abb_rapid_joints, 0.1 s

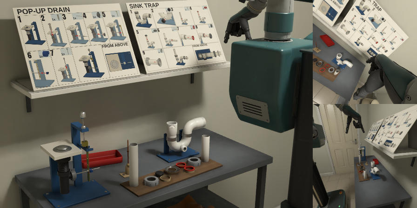R joints 8 113 16 122 100 -67 39, 431 -294 501, 0 0 -100, 100 0 0, 71, tips 15 -12 123, 16 105 124, 6 43 78, -10 39 71, -22 38 64. Torso joints 770. Base. Camera -657 998 757, 74 -61 -29, -64 -77 0
MoveAbsJ [8.5,112.8,15.5,122.4,99.9,-67.2,39.0], vmax, fine, tool0;
g_MoveTo 71.5;
Set_thumb [15.1,-12.2,123.0];
Set_index [15.5,105.2,123.9];
Set_middle [5.9,43.3,78.0];
Set_ring [-10.3,39.3,70.5];
Set_little [-21.5,38.3,63.7];
Set_torso [770.2];
Set_base [0.0,0.0,0.0];

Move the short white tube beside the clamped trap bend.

MoveAbsJ [8.4,112.4,15.2,122.5,99.6,-67.0,39.1], vmax, fine, tool0;
g_MoveTo 70.4;
Set_thumb [15.0,-9.6,123.5];
Set_index [15.5,103.0,124.4];
Set_middle [5.8,43.3,74.9];
Set_ring [-10.3,39.9,67.9];
Set_little [-21.4,38.3,60.7];
Set_base [-0.2,-0.1,0.0];
